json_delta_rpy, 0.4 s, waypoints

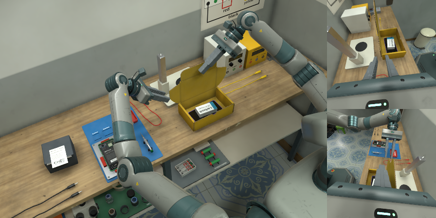R 691 -133 263, 9 76 -65, 99 -11 0, 0. L 757 21 148, -5 -74 -67, -100 7 0, 29. Base. Camera -54 480 1081, 59 -33 -74, -54 -84 -6

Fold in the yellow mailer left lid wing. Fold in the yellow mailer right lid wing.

{"right": {"position": {"x": 74.5, "y": 18.7, "z": 11.9}, "rotation": {"roll": -1.7, "pitch": -0.1, "yaw": 2.1}}, "left": {"position": {"x": 0.1, "y": 0.7, "z": 0.0}}, "base": {"forward": 0.0, "left": -0.1, "turn_left": 0.0}}
